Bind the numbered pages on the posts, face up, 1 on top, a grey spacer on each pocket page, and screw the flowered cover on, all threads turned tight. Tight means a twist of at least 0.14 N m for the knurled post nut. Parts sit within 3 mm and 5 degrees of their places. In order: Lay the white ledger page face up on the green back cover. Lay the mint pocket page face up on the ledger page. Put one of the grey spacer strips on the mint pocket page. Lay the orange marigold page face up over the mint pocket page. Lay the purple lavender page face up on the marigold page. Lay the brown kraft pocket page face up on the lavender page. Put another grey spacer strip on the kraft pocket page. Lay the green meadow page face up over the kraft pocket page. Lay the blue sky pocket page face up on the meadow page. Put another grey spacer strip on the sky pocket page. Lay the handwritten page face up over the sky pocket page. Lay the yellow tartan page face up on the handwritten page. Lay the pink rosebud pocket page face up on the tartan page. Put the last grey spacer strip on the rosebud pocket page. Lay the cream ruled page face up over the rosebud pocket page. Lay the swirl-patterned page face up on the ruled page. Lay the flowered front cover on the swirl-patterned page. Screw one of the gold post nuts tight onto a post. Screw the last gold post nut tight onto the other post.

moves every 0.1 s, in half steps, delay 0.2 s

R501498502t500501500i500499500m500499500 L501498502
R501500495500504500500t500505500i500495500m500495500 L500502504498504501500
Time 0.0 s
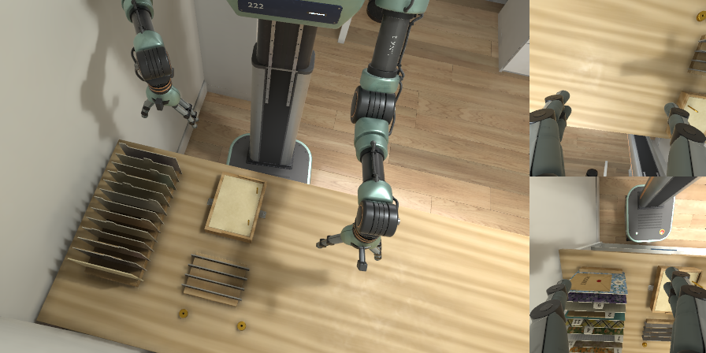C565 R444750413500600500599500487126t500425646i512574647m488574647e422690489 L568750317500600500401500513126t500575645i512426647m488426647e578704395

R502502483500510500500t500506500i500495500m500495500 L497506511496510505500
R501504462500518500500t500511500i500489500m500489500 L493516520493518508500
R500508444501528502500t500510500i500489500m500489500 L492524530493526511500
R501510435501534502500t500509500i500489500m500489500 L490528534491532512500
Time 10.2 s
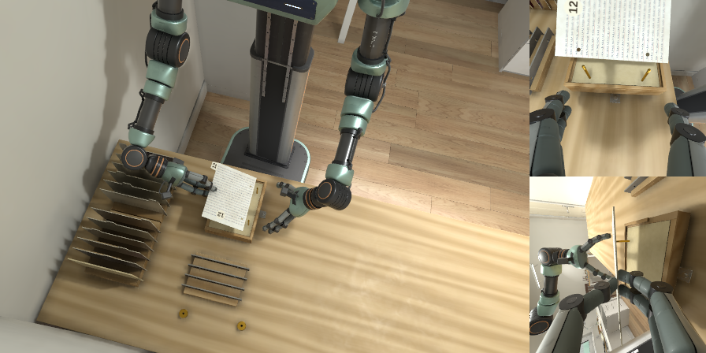C565 R475776368589541479460591508000t500493644i512506646m488506646e447710444 L523788359440579514523500597126t500575645i512426647m488426647e579714423

hold
R512502500498498501500
R521506500
R525510499500498500500
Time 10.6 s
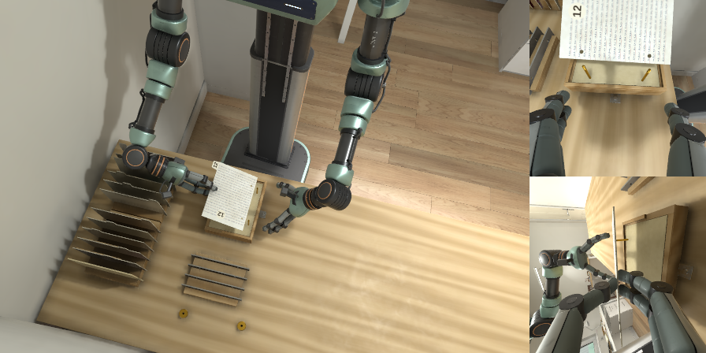C565 R475777369589540478461591510000t500493644i512506646m488506646e446710444 L523788359440579514523500597126t500575645i512426647m488426647e579714422

R521514500
R512514500
R504514500501500502500
R500512500501500506500
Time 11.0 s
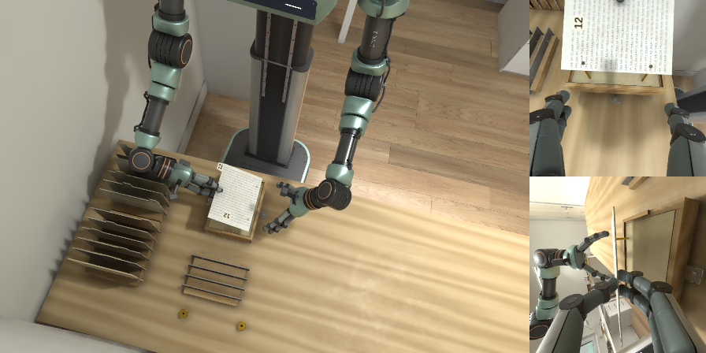C565 R479779368589540479461591509000t500493644i512506646m488506646e448710442 L523788359440579514523500597126t500575645i512426647m488426647e579714423

R499510503502500511500
R499508503503500512500
R499506503502500511500
R501504502501500506500
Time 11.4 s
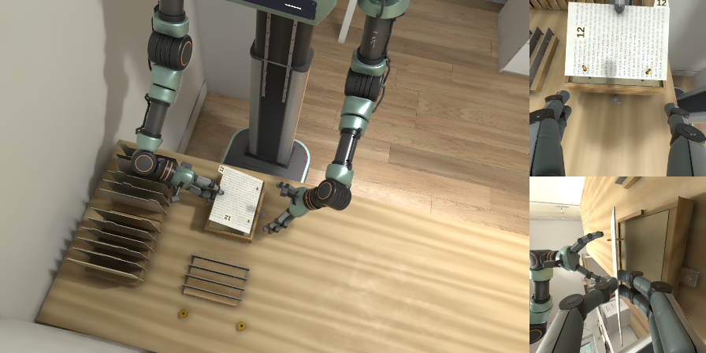C565 R480782368587544480457590510000t500493644i512506646m488506646e449709441 L523788359440579514523500597126t500575645i512426647m488426647e579714423

hold
hold
R498496501
hold
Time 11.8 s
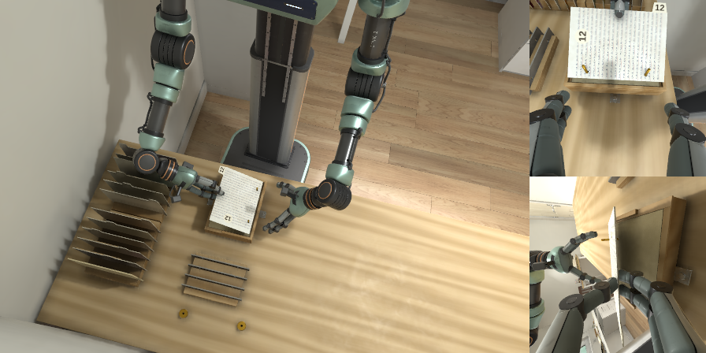C565 R480784368585549480453587511000t500493644i512506646m488506646e450710442 L523788359440579514523500597126t500575645i512426647m488426647e579714423

R499498503
R499500503501500502500
R499508503501500506500
R499516503503500512500
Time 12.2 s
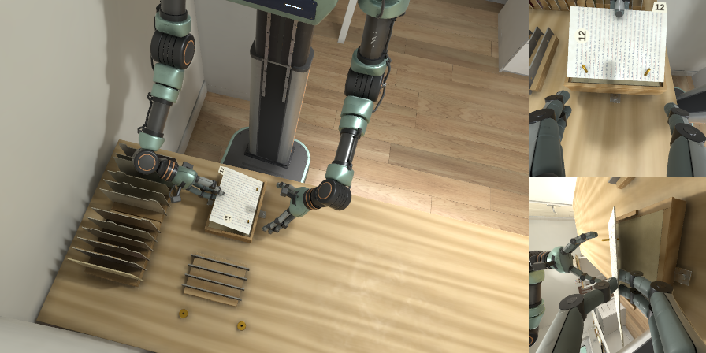C565 R480784368585549480453587511000t500493644i512506646m488506646e450710442 L523788359440579514523500597126t500575645i512426647m488426647e579714423

R498524504504500519500
R498528504505500520500
R498532504506502522500
R499532503506502522500t500520489i500481490m500481490
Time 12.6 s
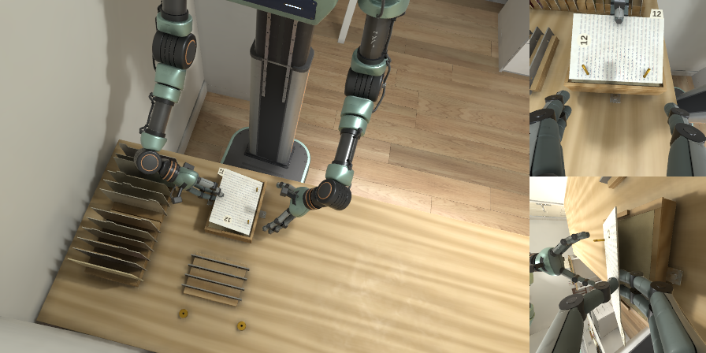C565 R479786368582554481447584512000t500493644i512506646m488506646e451710442 L523788359440579514523500597126t500575645i512426647m488426647e579714423

R498528501505500520500
R498522501503500517500t500515492i500485492m500485492
R498512501502500511500t500505498i500494498m500494498
R499506503t500499500i500501500m500501500
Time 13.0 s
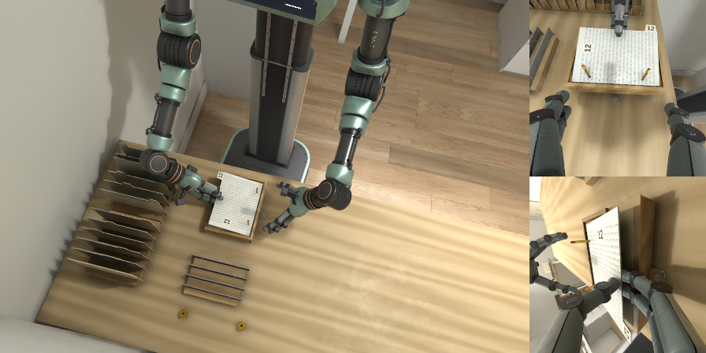C565 R479793368573566483435575516000t500494644i512507647m488507647e454710442 L523788359440579514523500597126t500575645i512426647m488426647e579714423

Rt500498500i500502500m500502500
Rt500497500i500504499m500504499 L498500501
hold
Ri500505500m500505500
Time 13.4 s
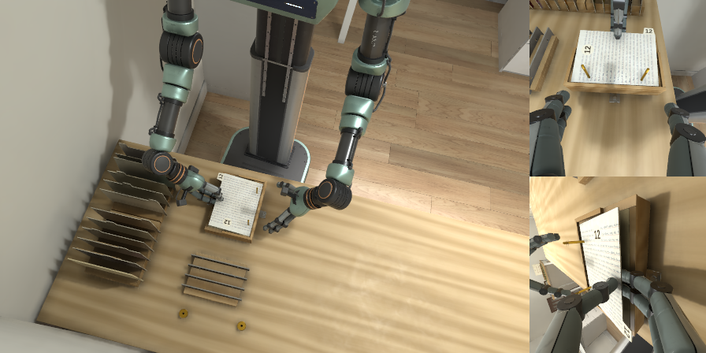C565 R479795368569571484431571516000t500492644i512507647m488507647e455710442 L523788359440579514523500597126t500575645i512426647m488426647e579714422

Ri500506501m500506501
hold
Rt500499501i500507502m500507502
R495504503i500508502m500508502
R483500507500500504500
R471490510501500506500i500509503m500509503
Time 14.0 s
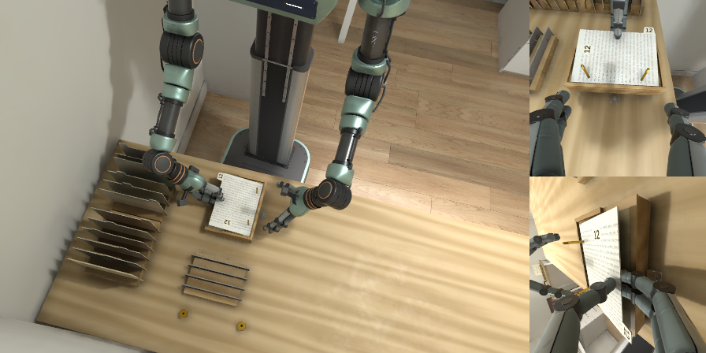C565 R479795368568571484431570516001t500489644i512507645m488507645e456710442 L523788359440579514523500597126t500575645i512426647m488426647e579714423

R470458513500498504500t500501500
R476424510499496503500t500502500m500506502
R472406507497486506500t500501500i500499499m500499499
R463402508494476510500t500499501i500497499m500497499
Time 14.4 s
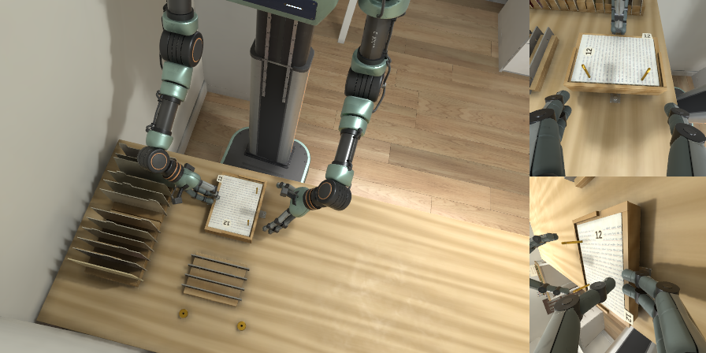C565 R474792369566573484428568517009t500488645i512515648m488515648e455712446 L523788359440579514523500597126t500575645i512426647m488426647e579714423

R455402505491470512500t500498501i500497499m500496499
R447406505492466514500
R441414506491460517500
R435428508489456518500t500499500
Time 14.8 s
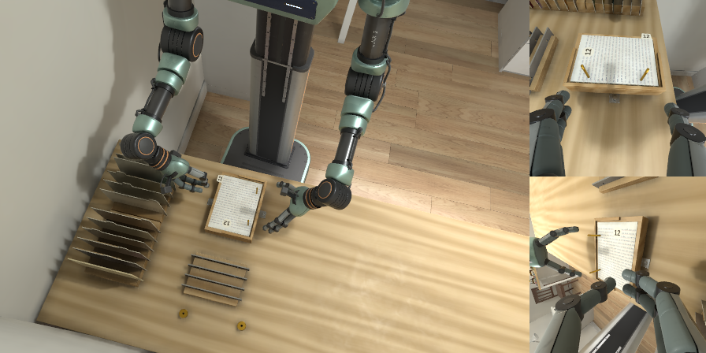C565 R467772370563577490422563503008t500489645i512514647m488514647e454713451 L523788359440579514523500597126t500575645i512426647m488426647e579714423

R433452509488454519500i500499500
R433476509489454520500
R432496510489452520500
R432508510489452520500
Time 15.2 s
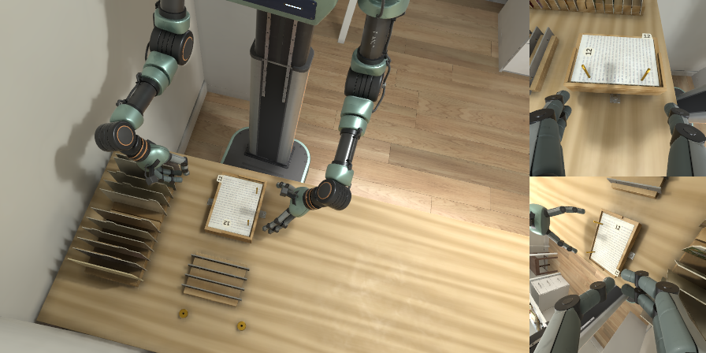C565 R453757372553585501418551474008t500487646i512513647m488512647e448711446 L523788359440579514523500597126t500575645i512426647m488426647e579714423

R431512508487452521500
R431512508485452522500
R430512511488452523500
R431514512488452523500
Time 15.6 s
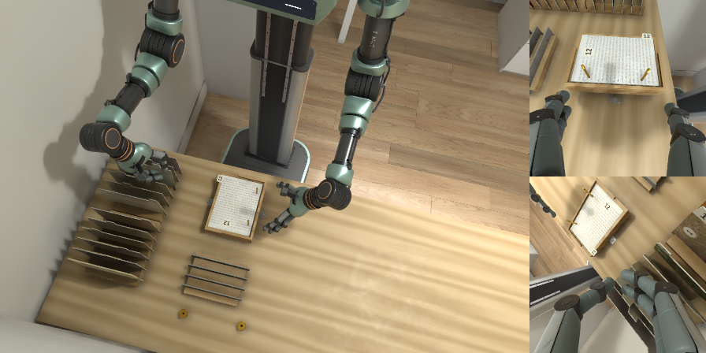C565 R438758373537592509427536442008t500487646i512512647m488512647e443709443 L523788359440579514523500597126t500575645i512426647m488426647e579714423

R434514510487454521500 L501498502
R434512510487454521500
R434512510489454520500
R441512509489460518500
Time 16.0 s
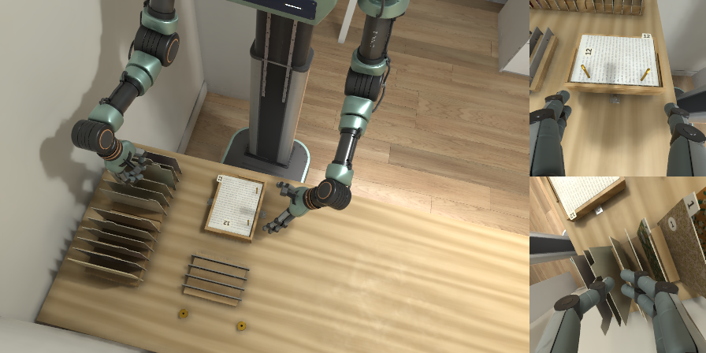C565 R423762375519598510447519417008t500487646i512512647m488512647e439708444 L523788359440579514523500597126t500575645i512426647m488426647e579714423

R454508508490468515500
R469504506493478511500
R484502505497488506500
hold
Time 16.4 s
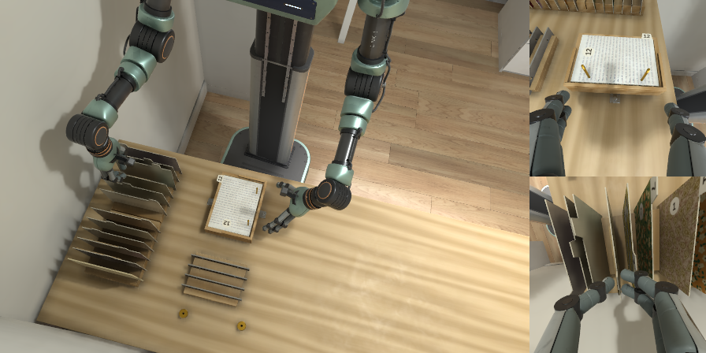C565 R410764376504600506472506404008t500487646i512512647m488512647e436709447 L523788359440579514523500597126t500575645i512426647m488426647e579714423

hold
hold
R502508503
R500518504
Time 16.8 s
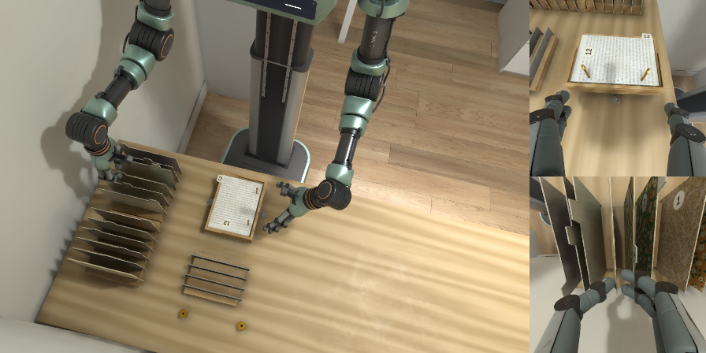C565 R407765376500600504477504403008t500487646i512512647m488512647e435709448 L523788359440579514523500597126t500575645i512426647m488426647e579714423

R498530508499500498500
R499534510t500501500i500499500m500499500
R501530509t500504499i500496499m500496499
R502520508t500503500i500496500m500496500
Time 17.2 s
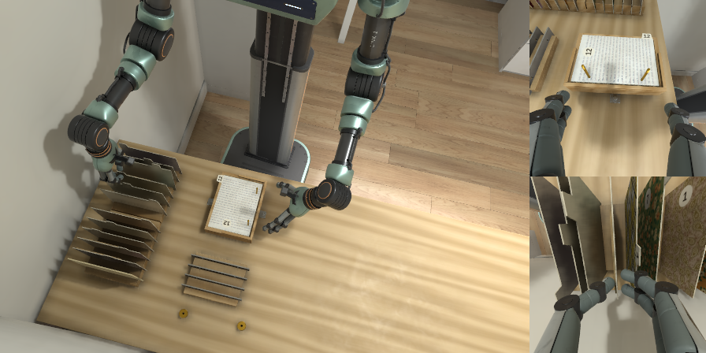C565 R407770377501600504477504403008t500487646i512512647m488512647e435709449 L523788359440579514523500597126t500575645i512426647m488426647e579714423

R501508506t500505500i500495500m500495500
Rt500499500i500495500m500495500
Rt500508496i500494497m500494497
Rt500517491i500488494m500488494
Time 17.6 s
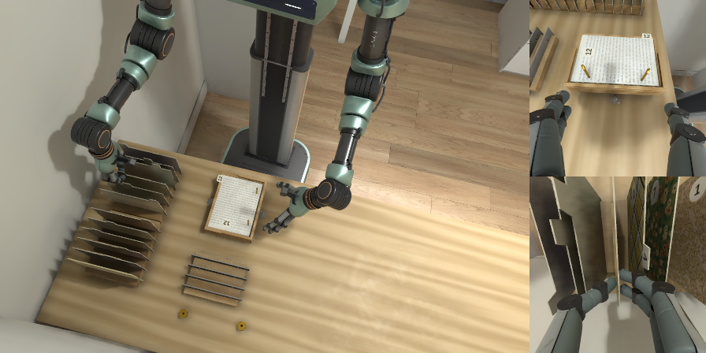C565 R407773378501600504477504403002t500490646i512509647m488509647e436709450 L523788359440579514523500597126t500575645i512426647m488426647e579714423

R501500502t500524486i500484491m500484491
R501496502
R501482502i500483491m500483491
R504464500499500498500t500522488
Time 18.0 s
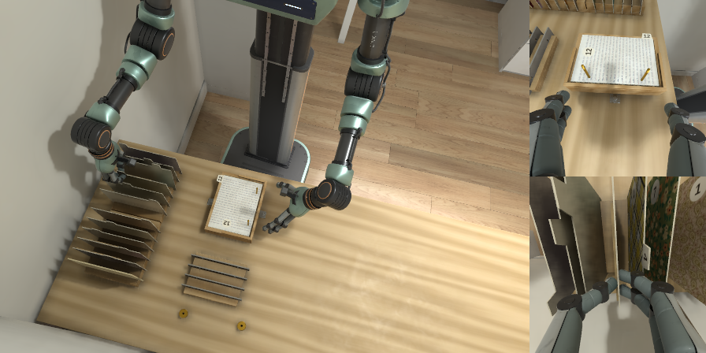C565 R407774378501600504477504403000t500491644i512507646m488507646e436709450 L523788359440579514523500597126t500575645i512426647m488426647e579714423

R522448494498502489500
R543442487497502479500
R565448481493502467500
R583460475489502458500
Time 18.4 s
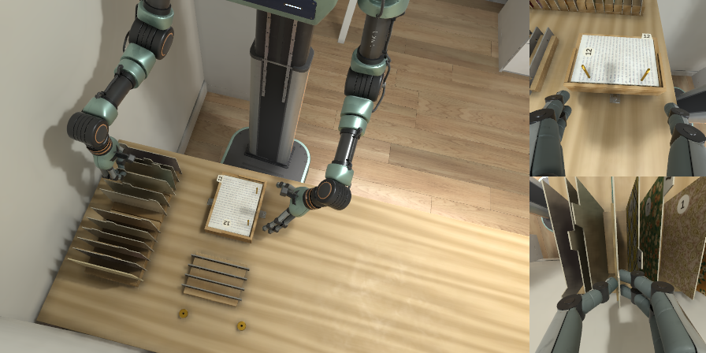C565 R410766377507600503476504403000t500491644i512507646m488507646e435709450 L523788359440579514523500597126t500575645i512426647m488426647e579714423

R593466474489502453500
R595466473491504452500
R595468473491504452500
R596470474493506451500
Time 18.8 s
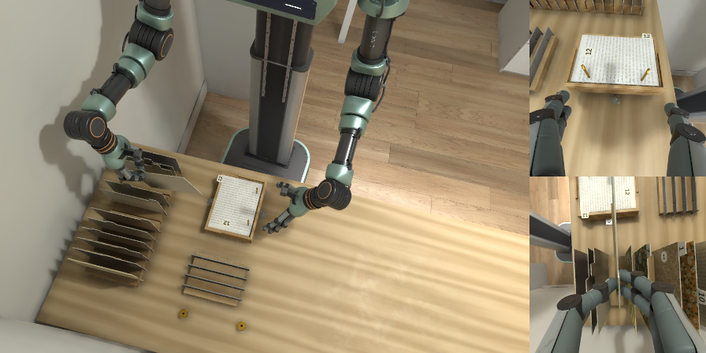C565 R428757372535594496476505403000t500491644i512507646m488507646e435709449 L523788359440579514523500597126t500575645i512426647m488426647e579714423

R595478480497512451500
R588486488508518454500
R574500501520526458500
R554512510528530468500
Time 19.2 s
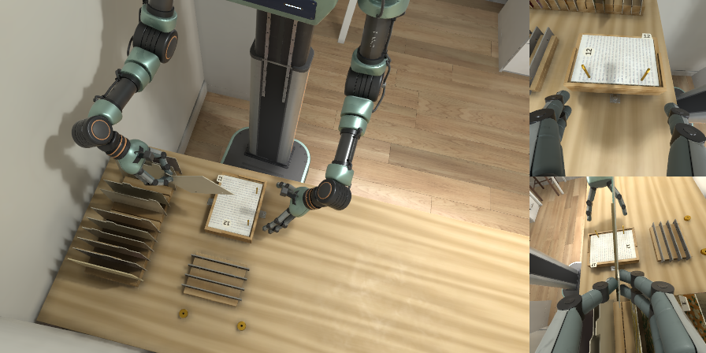C565 R449752367565576490472511405000t500491644i512507646m488507646e438709447 L523788359440579514523500597126t500575645i512426647m488426647e579714423

R541520518534530475500
R534524522537530481500
R529528522539530480500
R529528522539532480500
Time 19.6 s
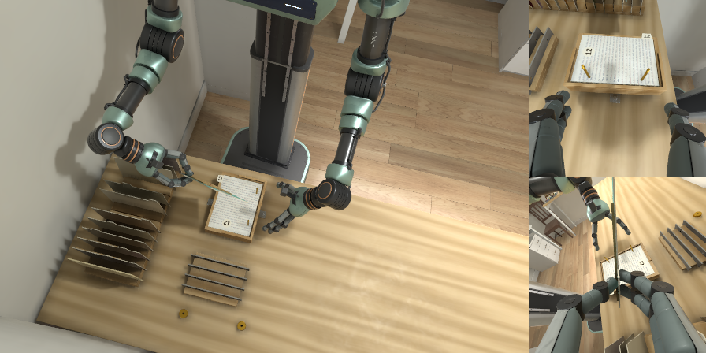C565 R460754369578562490459539418000t500491644i512507646m488507646e442711449 L523788359440579514523500597126t500575645i512426647m488426647e579714423

R530528524540532481500
R530526524538530482500
R529528522540530481500
R529528522539530480500
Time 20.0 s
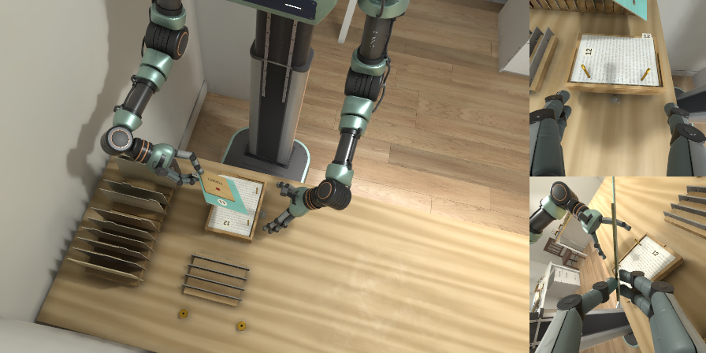C565 R467760373583554489450566444000t500491644i512507646m488507646e445712452 L523788359440579514523500597126t500575645i512426647m488426647e579714423

R528534525539530480500
R527538523538530482500
R527540523538530482500
R525536520533526485500
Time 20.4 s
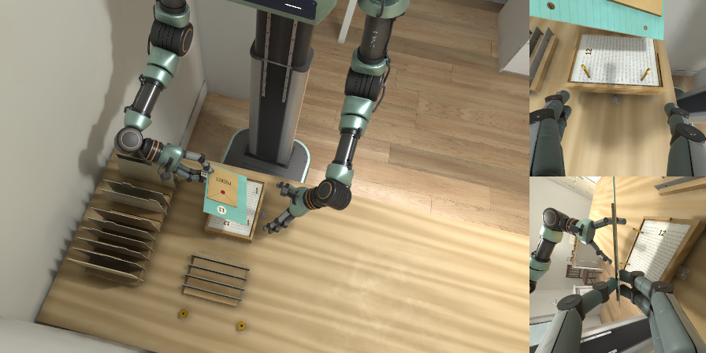C565 R473767378588546484452585478000t500491644i512507646m488507646e447713456 L523788359440579514523500597126t500575645i512426647m488426647e579714423

R522528517525520488500
R516520512518516492500
R507508505510508497500
R502502503
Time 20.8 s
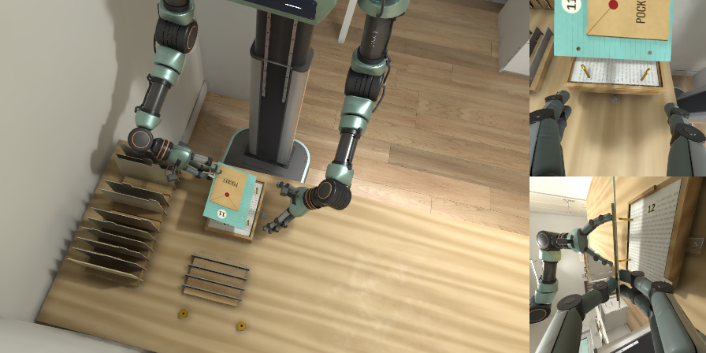C565 R478774381589541479460591506000t500491644i512507646m488507646e450714460 L523788359440579514523500597126t500575645i512426647m488426647e579714423

hold
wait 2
R508502502
R517508502
R521510500
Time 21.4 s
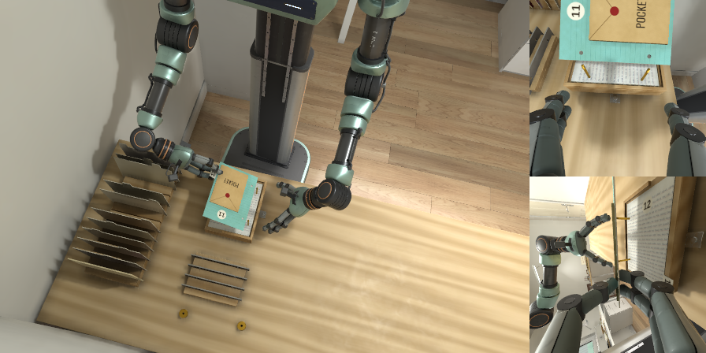C565 R478775381589541478460591510000t500491644i512507646m488507646e451714460 L523788359440579514523500597126t500575645i512426647m488426647e579714423

R518510499
R512512500
R504514500
R498514501499500503500
